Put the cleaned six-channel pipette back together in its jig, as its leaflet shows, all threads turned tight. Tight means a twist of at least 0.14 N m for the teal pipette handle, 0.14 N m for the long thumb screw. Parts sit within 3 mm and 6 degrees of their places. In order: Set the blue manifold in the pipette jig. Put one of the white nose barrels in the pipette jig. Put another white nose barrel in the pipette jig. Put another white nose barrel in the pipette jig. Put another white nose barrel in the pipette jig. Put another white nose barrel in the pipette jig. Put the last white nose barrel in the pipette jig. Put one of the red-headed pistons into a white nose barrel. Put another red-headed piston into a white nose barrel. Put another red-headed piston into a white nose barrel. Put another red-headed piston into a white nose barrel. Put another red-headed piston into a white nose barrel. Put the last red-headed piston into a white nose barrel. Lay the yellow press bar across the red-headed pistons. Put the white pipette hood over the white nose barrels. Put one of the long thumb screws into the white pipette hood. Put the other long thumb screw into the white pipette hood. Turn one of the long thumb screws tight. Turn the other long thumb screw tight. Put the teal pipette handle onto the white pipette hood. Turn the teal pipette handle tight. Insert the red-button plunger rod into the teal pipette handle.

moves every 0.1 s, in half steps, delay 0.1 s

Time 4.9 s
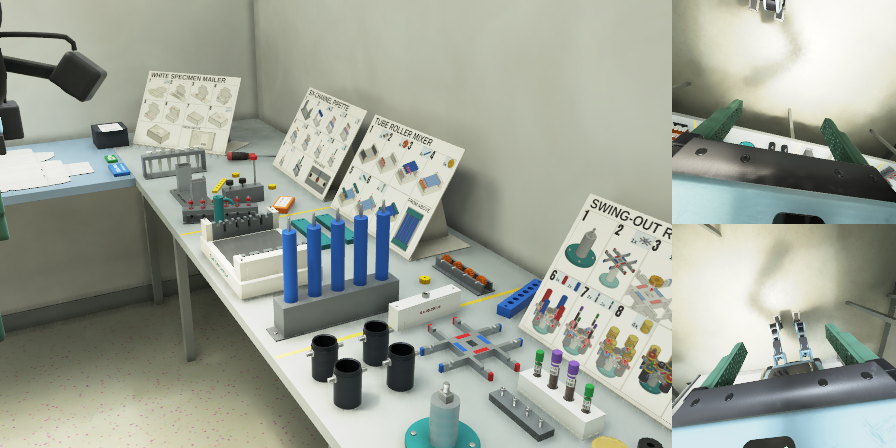C522 R443554350500600500550500413110e453534283 L411568419500600500451500587110e345548442

B521528482
B522529481
B523530480
B525532479
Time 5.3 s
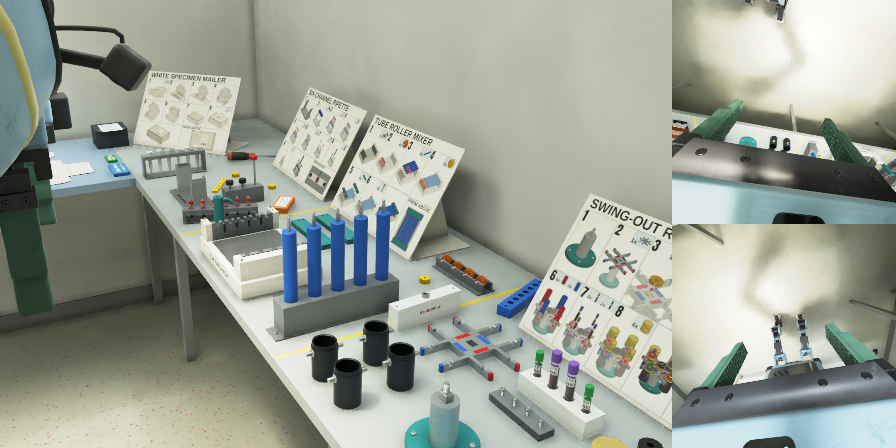C522 R447554360500600500545500410110e454534292 L420568431500600500456500590110e356548457

B526533478
B526534478
B526535477
B527536476
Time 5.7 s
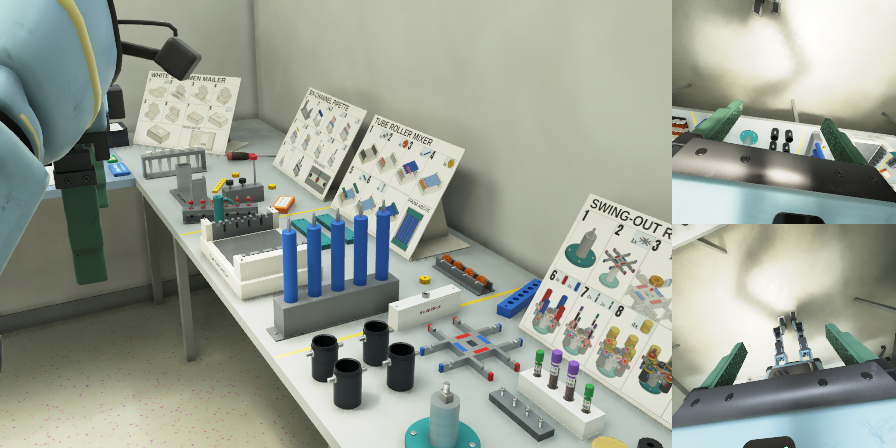C522 R454554372500600500538500408110e455534303 L431568444500600500462500593110e369548475

B528536476
B529537476
B529538475
B530539474
